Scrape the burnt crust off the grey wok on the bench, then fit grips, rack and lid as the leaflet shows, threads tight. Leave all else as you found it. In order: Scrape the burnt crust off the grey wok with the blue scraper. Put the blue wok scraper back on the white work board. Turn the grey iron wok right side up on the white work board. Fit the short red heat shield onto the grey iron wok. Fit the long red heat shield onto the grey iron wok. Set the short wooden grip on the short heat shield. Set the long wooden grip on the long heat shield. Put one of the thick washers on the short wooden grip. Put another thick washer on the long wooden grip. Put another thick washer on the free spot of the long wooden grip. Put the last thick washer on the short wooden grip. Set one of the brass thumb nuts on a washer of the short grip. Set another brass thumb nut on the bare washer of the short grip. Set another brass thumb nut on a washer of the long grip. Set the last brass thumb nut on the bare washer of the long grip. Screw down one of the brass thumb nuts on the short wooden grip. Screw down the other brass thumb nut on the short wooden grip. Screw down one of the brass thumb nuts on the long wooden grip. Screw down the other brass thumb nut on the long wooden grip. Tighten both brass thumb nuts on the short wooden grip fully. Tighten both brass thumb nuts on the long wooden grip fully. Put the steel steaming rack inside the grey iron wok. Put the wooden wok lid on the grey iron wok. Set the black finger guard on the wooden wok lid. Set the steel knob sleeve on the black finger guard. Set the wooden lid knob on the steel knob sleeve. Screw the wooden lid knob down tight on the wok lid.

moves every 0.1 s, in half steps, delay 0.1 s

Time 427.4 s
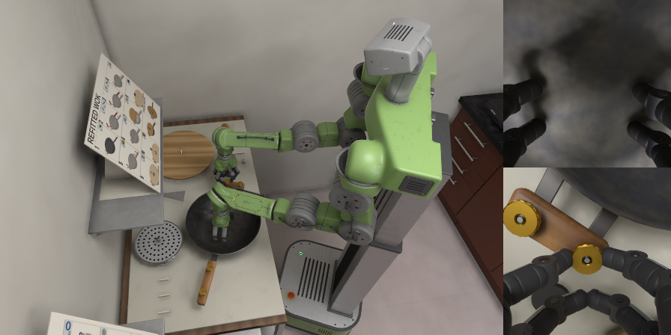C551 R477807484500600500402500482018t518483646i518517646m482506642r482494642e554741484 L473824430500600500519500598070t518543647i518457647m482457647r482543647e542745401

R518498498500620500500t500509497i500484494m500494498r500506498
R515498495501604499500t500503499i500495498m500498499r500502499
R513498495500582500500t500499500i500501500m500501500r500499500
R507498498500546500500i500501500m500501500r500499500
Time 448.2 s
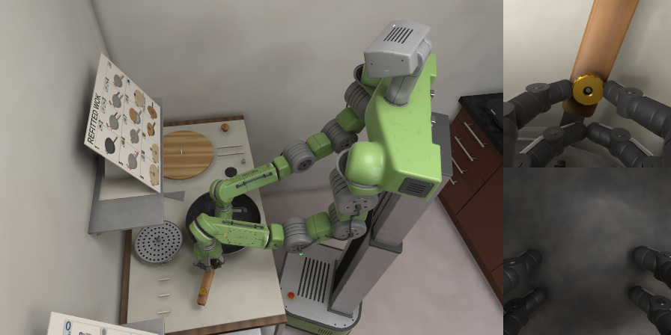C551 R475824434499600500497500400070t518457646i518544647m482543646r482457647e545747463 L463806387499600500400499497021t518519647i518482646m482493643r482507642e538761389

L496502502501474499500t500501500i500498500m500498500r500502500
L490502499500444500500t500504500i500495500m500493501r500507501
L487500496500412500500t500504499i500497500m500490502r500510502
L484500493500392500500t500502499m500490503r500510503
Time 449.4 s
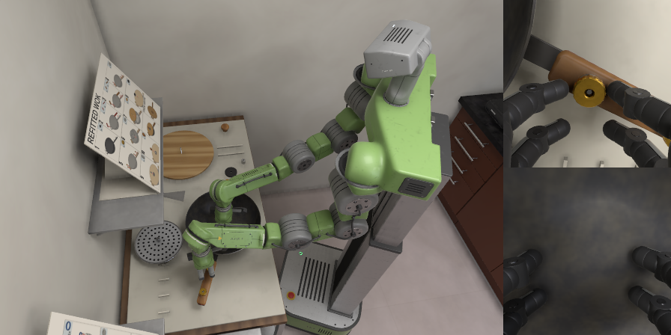C551 R475824434499600500497500400070t518457646i518544646m482543646r482457646e545747463 L459806380500600500545500411030t518523646i518477647m482478647r482522646e535751387

L512500490500382500500
L514500491500382500500
Ri500499501r500504502 L515500492500380500500
Rt500499500 L517500497500380500500
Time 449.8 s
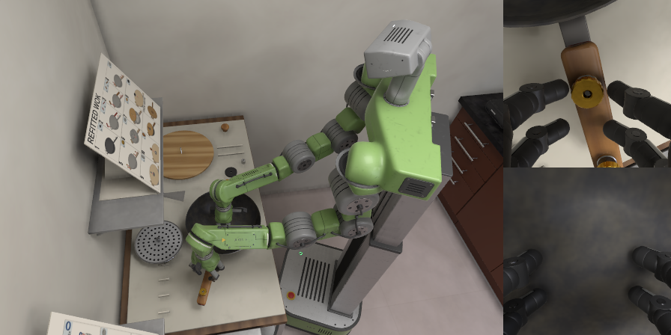C551 R475824434499600500497499400070t518457646i518544646m482543646r482457646e545747463 L462806378500600500593500463030t518523646i518477647m482478647r482522646e537749387

L516500501500382500500
L517502505500382500500
L514500508500382500500
L514500511500380500500
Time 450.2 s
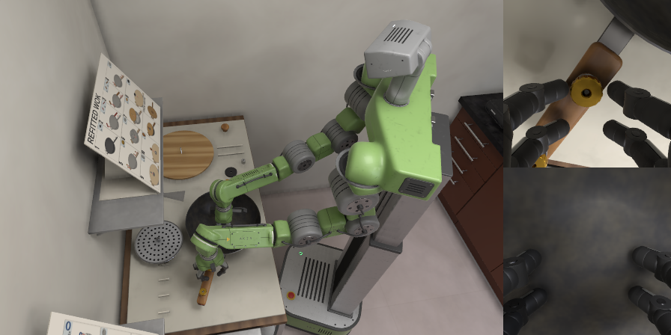C551 R475824434499600500497500400071t518457646i518544646m482543646r482457646e545747463 L465806378500600500589500545030t518523646i518477647m482478647r482522646e541745387

L510500515500380500500
Ri500498501 L509502517501382499500
L505500518501382499500
L502500518500384500500t500498500i500503500m500503500r500498500
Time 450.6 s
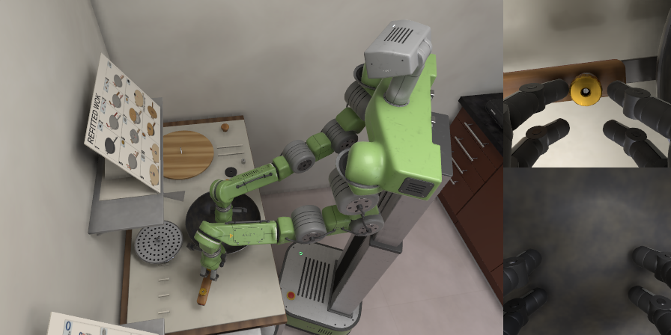C551 R475824434499600500497500400071t518457646i518544646m482543646r482457646e545747463 L468806381500600500527500596030t518523646i518477647m482478647r482522646e544741388

L498500517499398499500t500492500i500508500m500508500r500492500
L496500513500422500500t500496500i500502500m500502500r500498500
L496500507500454500500t500497499i500507498m500506498r500494498
Lt500494497i500513494m500512495r500489495
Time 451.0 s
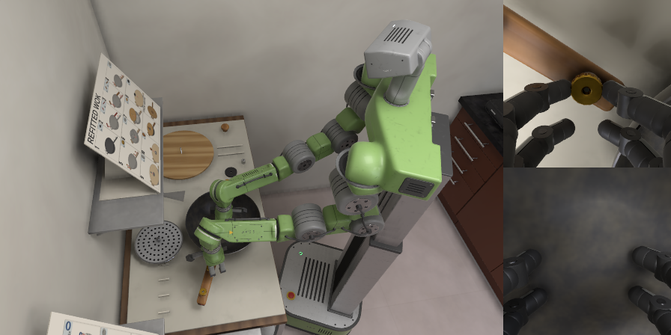C551 R475824434499600500497500400071t518457646i518543646m482543646r482457647e545747463 L467806384500600500461500592022t518518646i518481647m482483646r482517646e544740389

Lt500488495i500520492m500518492r500483493
L499500501i500518493
Lt500487496i500519493m500509497r500491497
Li500519493m500507498
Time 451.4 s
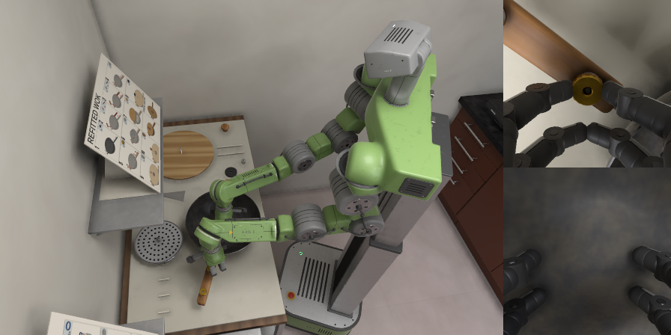C551 R475824434499600500497500400071t518457646i518543646m482543646r482457647e545747463 L467806384500600500460500592018t518517646i518483646m482494642r482506642e544740389

Ri500498501 L497498503
Ri500497502 Lt500488495i500520492
L497500503
hold
R507526504r500504501
Ri500498501
L499500499500514500500
L501500496500542500500
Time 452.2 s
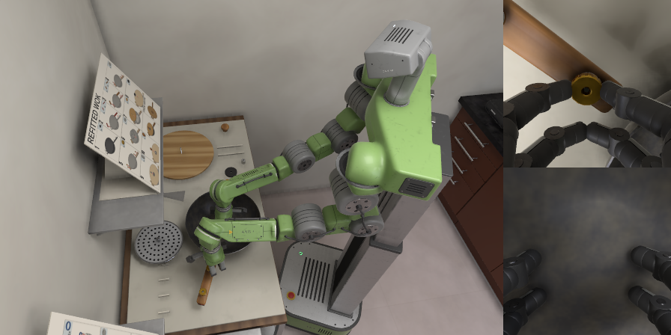C551 R475824434499600500496499400070t518457646i518543647m482543646r482456647e545747463 L467806384500600500460500592018t518516646i518482646m482494642r482506642e543740389

L501500490500574500500
L500500486500598500500
Rr500505501 L495500485500612500500
Ri500499501 L492500485500618500500
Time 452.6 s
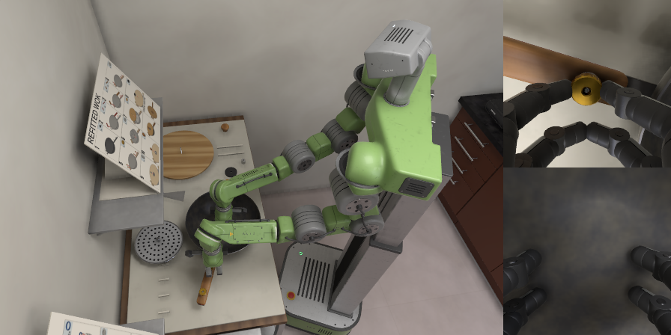C551 R475824434499600500496500400070t518457646i518543647m482543646r482456647e545747463 L468806382500600500514500599018t518516646i518482646m482494642r482506642e544742388

L490500488500620500500
L486500489500620500500
L483500492500620500500
L481500496500620500500
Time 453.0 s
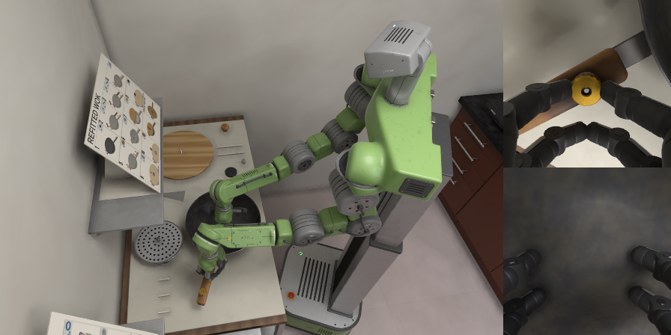C551 R475824434499600500496500400070t518457646i518543647m482543646r482456647e545747463 L466806379500600500577500564018t518516646i518482646m482494642r482506642e542745388

Ri500499500 L480500501500620500500
L480500503500620500500
L480500509500620500500
Ri500499501r500506501 L482500513500620500500
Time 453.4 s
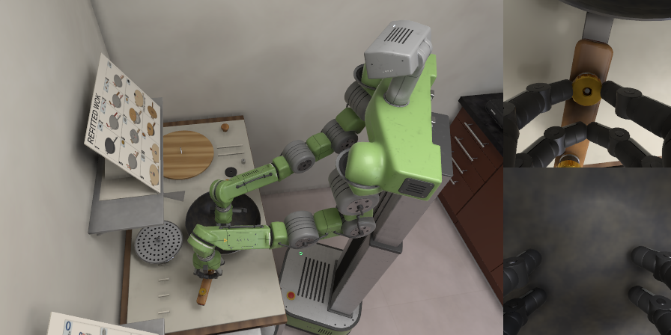C551 R475824434499600500496500400070t518457646i518543646m482543646r482456647e545747463 L462806378500600500599500485018t518517646i518483646m482494642r482506642e538747387

L485500516500620500500
L488500519500620500500
L492500520501618499500
L494500521501618499500
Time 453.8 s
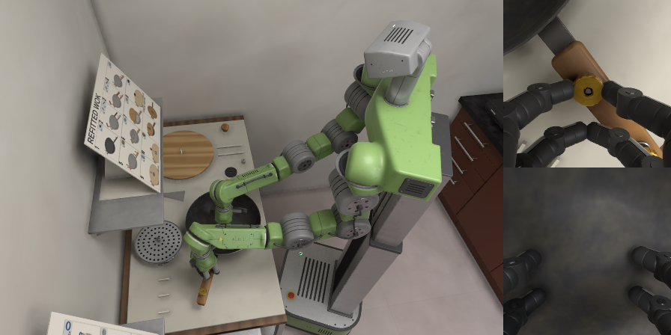C551 R475824434499600500496500400070t518457646i518543646m482543646r482456647e545747463 L459806380500600500555500416018t518517646i518483646m482494642r482506642e535750387

Ri500499501 L499500521500620500500i500518493
L502500521500620500500
L506502520500620500500
L509500520500620500500
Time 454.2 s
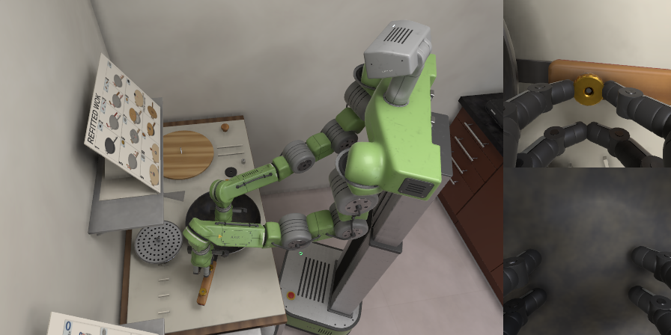C551 R475824434499600500496500400070t518457646i518543646m482543646r482457646e545747463 L459806383500600500474500403018t518518646i518484646m482494642r482506642e535753388

Rr500507500 L513500515500618500500
L516500512501618499500
Ri500499502r500507501 L514500508499608499500t500493498i500509497m500504499r500496499
L513500507500592500500t499500500i500501500m500501500r500499500
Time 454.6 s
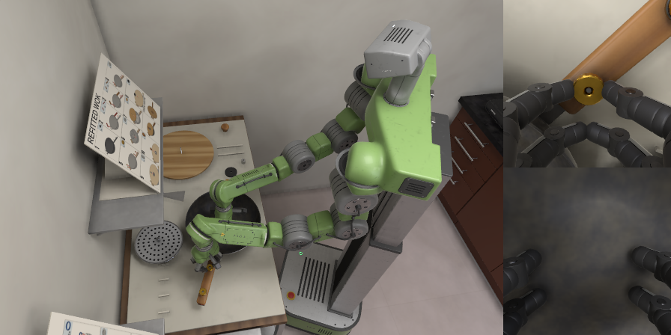C551 R475824434499600500496500400071t518457646i518543646m482543646r482457646e545747463 L461806386500600500411500454018t519518646i518484646m482494642r482506642e537757389

Rm500499501 L510500504500562500500t500501500i500499500m500499500r500501500
L504502501500530500500t500502500i500499500m500498500r500502500
Rm500499500 L497502500499492499500t500502500i500498500m500498500
Rm500500499 L492502500500458500500t500502500i500498500m500497500r500503500
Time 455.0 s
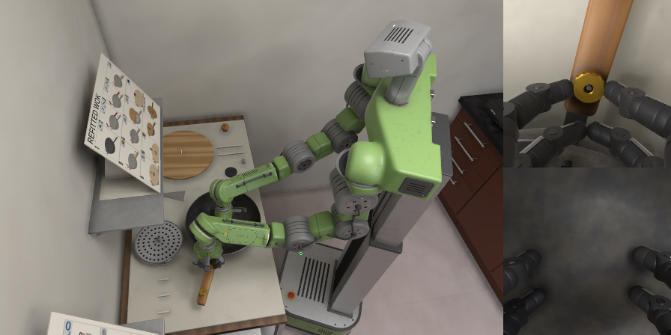C551 R475824434499600499496499400071t518457646i518543647m482543647r482457646e545747463 L463806387500600500400500499022t519520647i518482647m482492643r482508643e538759390

L487500499500428500500t500502500i500497500m500497500r500503500
Rm500501500r500506501 L486500495500402500500t500501500m500494501r500507501
L484500491500386500500i500498500m500491502r500509502
L486500489500382500500m500491503r500509503
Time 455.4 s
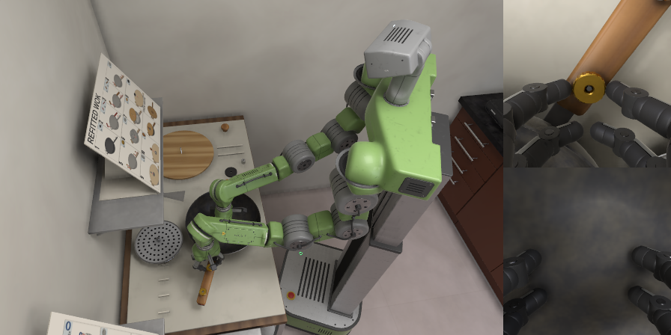C551 R475824434499600499496499400071t518457646i518543647m482543646r482457646e545747463 L461806386500600500415500447027t518522647i518479647m482488643r482513644e536755389

L488500486500382500500m500493502r500507502
L491500483500382500500i500499500m500495502
Ri500499501 L495502482500380500500m500497501r500502501
L499500483500380500500
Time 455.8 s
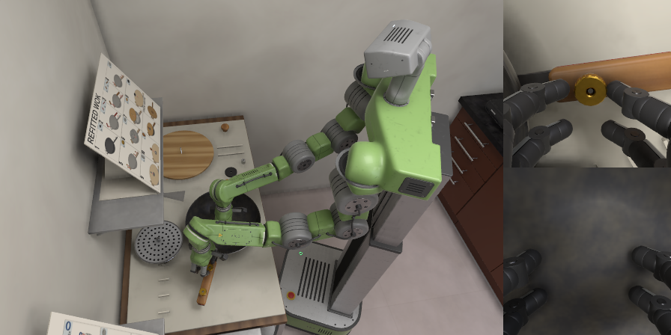C551 R475824434499600499496499400071t518457646i518543647m482543647r482457646e545747463 L459806384500600500473500404028t518522647i518478647m482480646r482521646e535752389

L502500483500382500500
L507500484500382500500r500501500
L509500487500380500500
Ri500498500 L512500490500380500500
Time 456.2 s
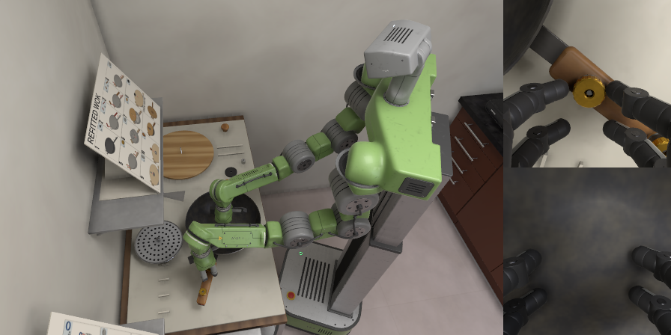C551 R475824434499600499496499400071t518457646i518543647m482543647r482457646e545747463 L460806380500600500562500422029t518522647i518477647m482478647r482522647e536747387

L514502491500382500500
L517502494499382499500
Ri500498501 L517500499499380499500
L517500502500380500500
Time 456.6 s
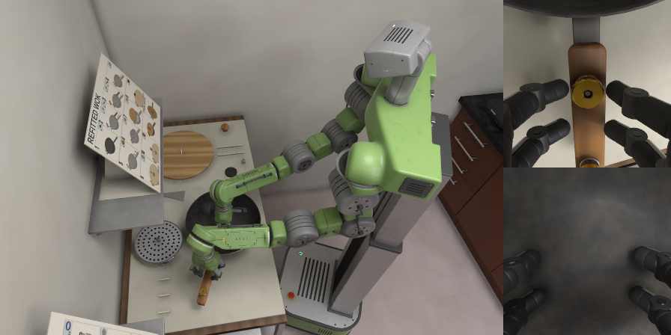C551 R475824434499600500496500400071t518457646i518543646m482543647r482457646e545747463 L463806378500600500600500494029t518522647i518477647m482478647r482523647e539744387

L516500507500382500500
L516500509500382500500
Rm500499500 L513500512500382500500
L509502514500380500500
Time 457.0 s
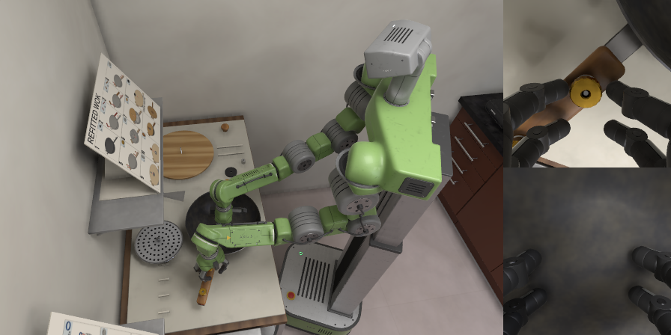C551 R475824434499600500496500400071t518457646i518543646m482543647r482457646e545747463 L466806379500600500578500562029t518522647i518477647m482478647r482523647e542741388

L506500517500380500500
L503500520500382500500
L499500518500392500500t500494500i500506500m500505500r500495500
L496500516500408500500t500490500r500489500
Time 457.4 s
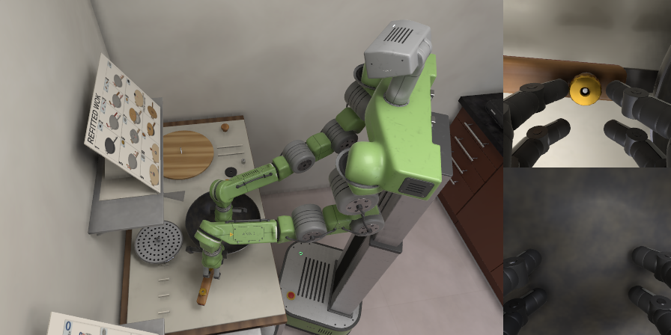C551 R475824434499600500496500400071t518457646i518543646m482543646r482457646e545747463 L468806383500600500496500600028t518522647i518478647m482478647r482523647e544740389

L496500510500436500500t500495500i500506500m500505500r500493500
Ri500497502r500506502 L497502506500470500500t500500499i500501499m500505500r500495500
Lt500501499m500505500r500497500
Lt500495499i500507498m500504499r500496499
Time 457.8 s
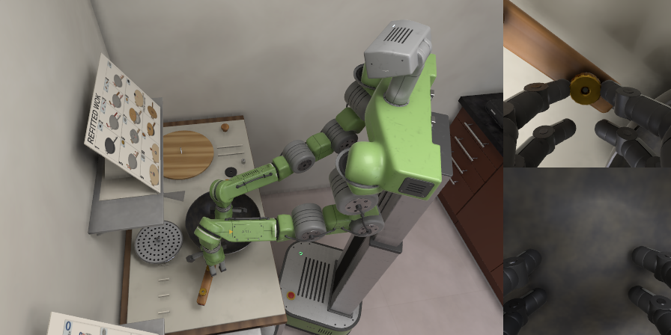C551 R475824434499600500496500400070t518457646i518543647m482543647r482457647e545747463 L467806384500600500460500592022t518517647i518480647m482485647r482514647e544740389

Lt500489497i500515495m500510495r500489495
Ri500498501r500506501 Lt500485495i500522492m500515493r500483492
L500500500500504500500t500485494i500523491m500514493r500485493
L501500496500528500500t500485494i500523491
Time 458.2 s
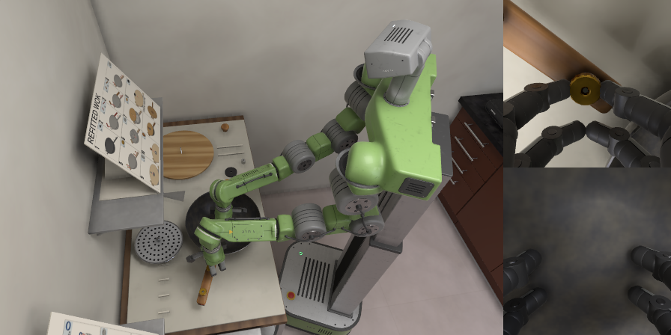C551 R475824434499600500496500400070t518457646i518543647m482543647r482457647e545747463 L467806384500600500460500592018t518515647i518481647m482493643r482505643e544740389

L503500491500556500500
L502500486499586499500
Rr500506500 L499500483499606499500
L494500483500618500500
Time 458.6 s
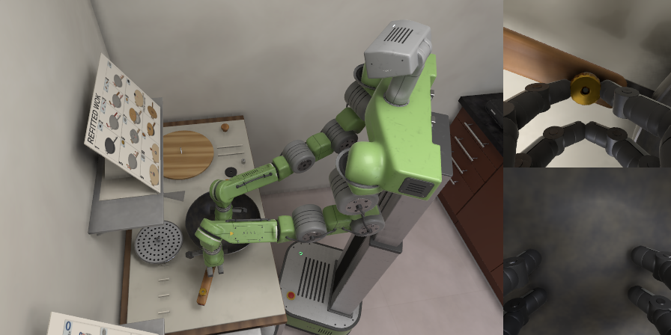C551 R475824434499600500496500400070t518457646i518543647m482543647r482457647e545747463 L468806382500600500504500600018t519515647i518482647m482493643r482505643e544742389

Ri500498500 L491500483500620500500
L488500486500620500500
L486500489500620500500
L481500494500620500500
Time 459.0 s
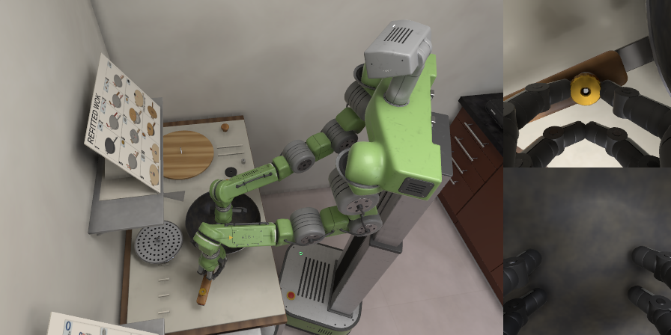C551 R475824434499600500496500400071t518457646i518543646m482543647r482457646e545747463 L466806379500600500570500572018t519515647i518482647m482493643r482505643e543744388

Ri500498501m500501500 L481500496500618500500
L480500501500618500500
L480500506500620500500
L482500510500620500500
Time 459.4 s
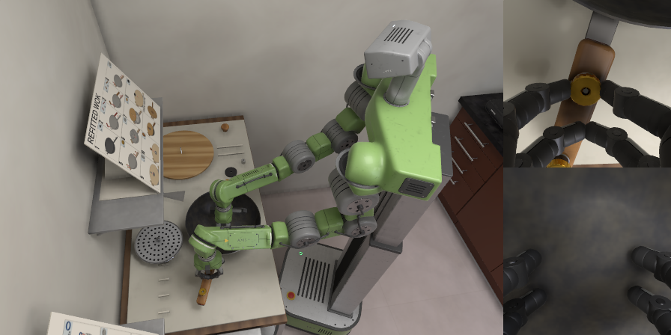C551 R475824434499600500496500400070t518457646i518543646m482542646r482457646e545747463 L463806377500600500600500496018t518515647i518482647m482493643r482505643e539747387

Rr500507501 L483500515500620500500
L486500517500620500500
L489500520500620500500
L494502521500618500500
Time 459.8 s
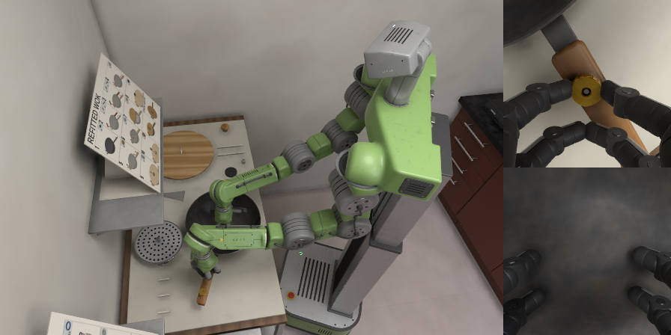C551 R475824434499600500496500400070t518457646i518543646m482542646r482457646e545747463 L459806379500600500555500416018t518516647i518482647m482493643r482505643e535750387

Ri500498502m500502501r500507502 L496502521501618499500
L501500523501620499500
L505500521500620500500
Rr500507501 L511502521500620500500t500484493i500520492
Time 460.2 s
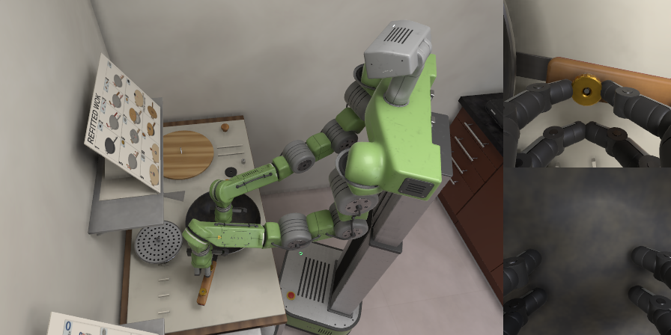C551 R475824434499600500497500400070t518457646i518543647m482543647r482457647e545747463 L459806383500600500485500401018t518516647i518483647m482493643r482505643e534752388

L513502518500618500500
L516502515501618499500
L516500512501616499500t500487495i500515495m500507497r500493497
Ri500498501m500500499 L517502508500602500500t500496499i500505499m500503499r500497499
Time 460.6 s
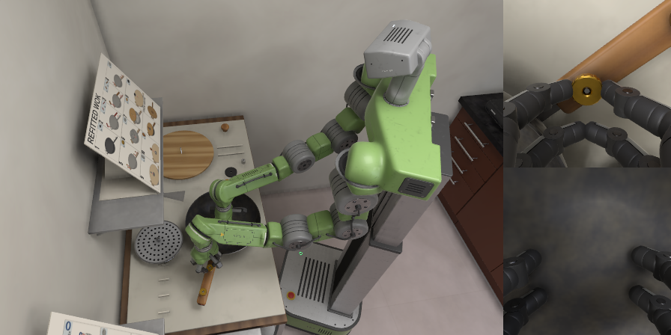C551 R475824434499600500497500400071t518457646i518543647m482544647r482457647e545747463 L460806386500600500416500445018t519516647i518483647m482493643r482505643e536756389

L514502505500580500500t500501500i500499500m500499500r500501500
L509502503499544499500t500501500m500499500r500501500
L503502503500512497500t500501500i500498500m500498500r500502500
Rm500499500 L496502502501474499500t500502500i500498500m500498500r500502500
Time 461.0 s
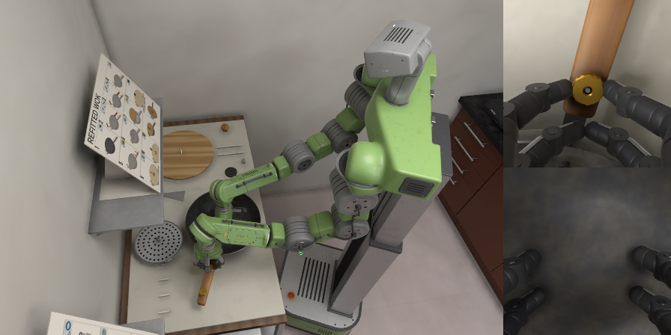C551 R475824434499600500497500400071t518457646i518543647m482544646r482457647e545747463 L463806387500600500400500499021t519519648i518481647m482492643r482506643e538759390

L490500499500444500500t500505499i500495500m500493501r500508501
Ri500498500 L487500496500412500500t500505499m500490502r500512502
Rr500506500 L484500493500392500500t500502499i500498499m500490502r500512502
L484500491500382500500m500493502r500508502
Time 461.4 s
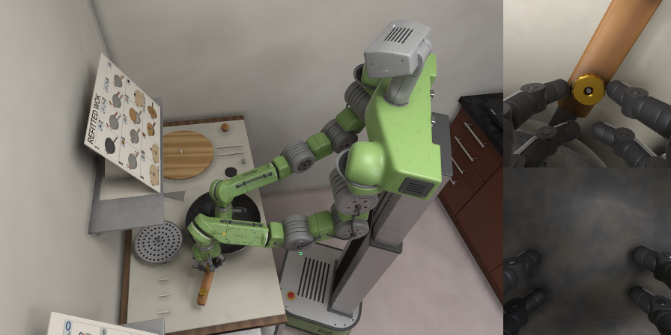C551 R475824434499600500496500400071t518457646i518544647m482543646r482457647e545747463 L461806386500600500410500455031t519524647i518477647m482484645r482515645e536756389

L487500488500382500500t500499500m500496501r500505501
L490500485500382500500
L494500483500382500500
L497500483499380499500m500499500
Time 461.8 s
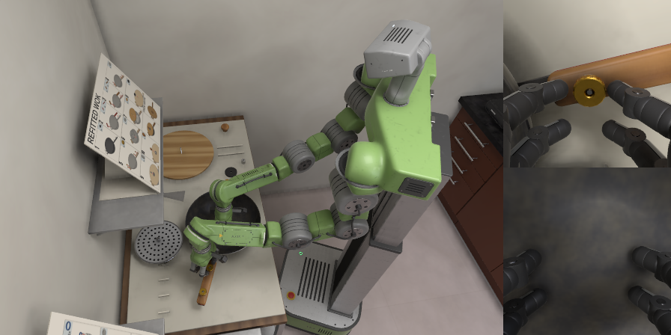C551 R475824434499600500497500400071t518457646i518543646m482543646r482457646e545747463 L459806383500600500473500404030t519523647i518477646m482479646r482522646e535751388

Rt500501500 L502500483499380499500
Rr500506501 L505500483500380500500
Ri500497502m500500501 L508500486499382501500
Rr500506502 L511500488499382501500
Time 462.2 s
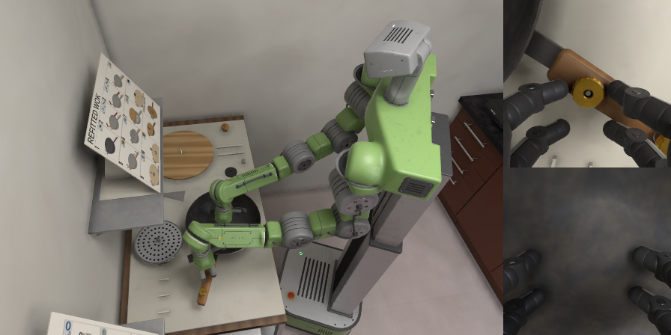C551 R475824434499600500497500400070t518457646i518543646m482543646r482457646e545747463 L459806380500600500545500410030t519523647i518477646m482478646r482522646e535749387

L514500491500382500500
Rm500501500 L517500494500380500500
Rm500501500r500507501 L517500497500380500500
L517502499500380500500
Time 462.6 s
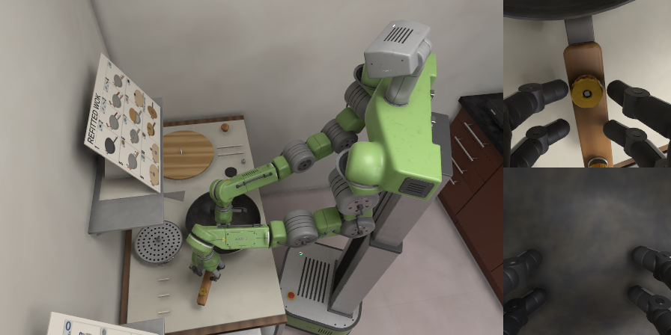C551 R475824434499600500497500400070t518457646i518543647m482543647r482457647e545747463 L463806378500600500599500484030t519523647i518477646m482478646r482522646e539744387

L516500504500382500500
L514500508500382500500
L513500512500382500500
L512502514500380500500
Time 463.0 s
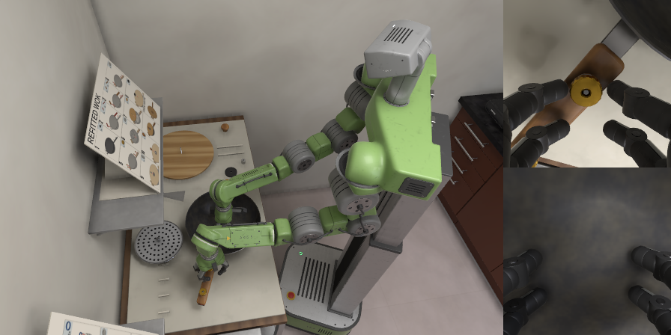C551 R475824434499600500497500400070t518457646i518543647m482543647r482457647e545747463 L466806379500600500578500562030t519523647i518477646m482478646r482522646e543740388

L509502517501380499500
L505500518501380499500
Ri500498501 L501500520500384500500t500497500i500502501m500502501r500498501
L499500516500400500500t500491500i500507501m500507501r500493501
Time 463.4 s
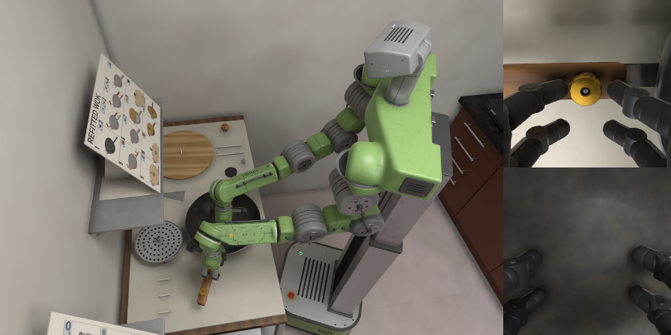C551 R475824434499600500497500400070t518457646i518543647m482543647r482457647e545747463 L468806382500600500505500600030t519523647i518477646m482478646r482522646e544740389

Ri500498500 L498500511500422500500t500497500i500503500m500502500r500498500
L496500507500454500500t500495498i500508497m500508497r500492497
Lt500491496i500514494m500513494r500487494
Ri500497501r500506501 Lt500486494i500520492m500518492r500482492
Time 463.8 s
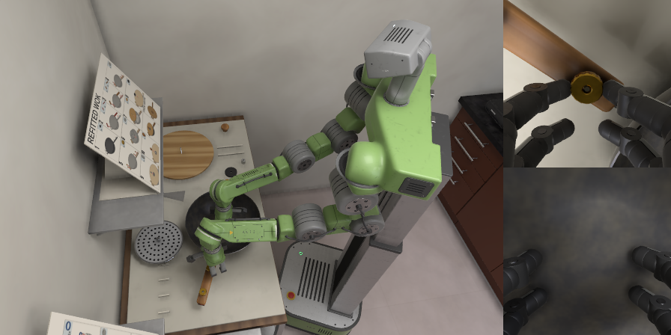C551 R475824434499600500496500400070t518457646i518543646m482543647r482457647e545747463 L467806384500600500460500592021t519518646i518481646m482485645r482515645e544740389

Rm500499500 Lm500513495r500487495
L497498500500504500500t500486495i500519493
L498498496500528500500m500507498r500493498
L498498490500558500500
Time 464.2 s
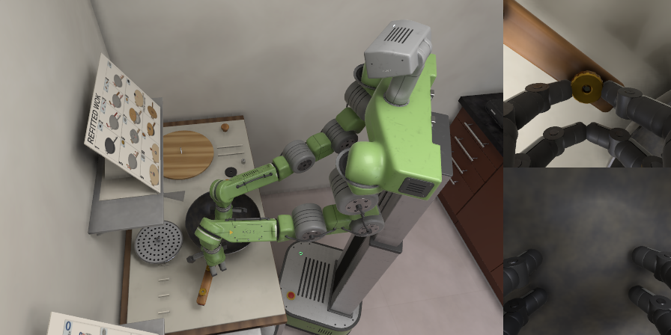C551 R475824434499600500496500400070t518457646i518543646m482543647r482457647e545747463 L468806384500600500460500592019t518517646i518482646m482494642r482506642e544740389

L497498486500588500500i500520492
L497498483500608500500
L492498482500618500500
Ri500497501 L490500485500622500500
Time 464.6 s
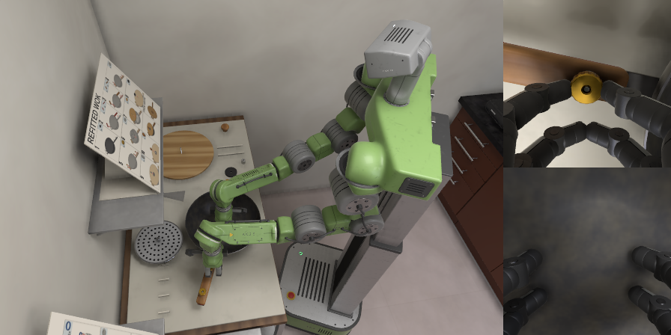C551 R475824434499600500496500400070t518457646i518543646m482543647r482457647e545747463 L468806382501600500513500599019t518516646i518482646m482494642r482506642e544742388

L484500488501622501500
Rm500499499 L484498491501622501500
L481498494501620501500
Rm500501500 L480500498500622500500
